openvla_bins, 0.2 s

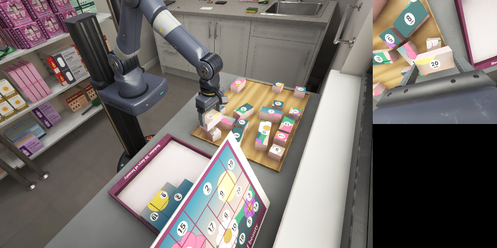R 98 -29 798, 10 71 69, -71 54 -45, 86. Base. Camera 653, -10 -71 -69

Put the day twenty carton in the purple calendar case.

100 155 105 129 125 124 178 128 128 128
